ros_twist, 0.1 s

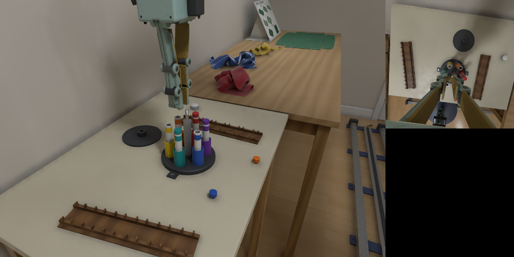R 770 -27 182, -2 0 -100, 0 -100 0, 16. Camera 497 432 407, 40 -77 -50, -89 -45 -2

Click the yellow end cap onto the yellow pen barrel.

twist: {linear: {x: 0.074, y: 0.015, z: -0.100}, angular: {x: 0.00, y: 0.00, z: 0.00}}
gripper: {position: 0.007}
